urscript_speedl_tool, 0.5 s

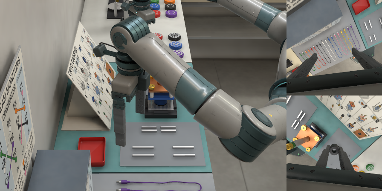R 1 961 1716, 0 100 0, -55 0 83, 32. L -23 767 955, 0 100 0, 34 0 94, 128. Base. Camera 1979, 1 58 82, 100 -1 0

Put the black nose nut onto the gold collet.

speedl(in_tool([0.007, -0.127, -0.083, -0.01, -0.01, -0.69]), a=5) # right
rq_move(216) # right
speedl(in_tool([-0.001, 0.000, 0.000, 0.00, 0.00, 0.00]), a=5) # left
rq_move(0) # left
set_base([0.000, 0.000, 0.000])
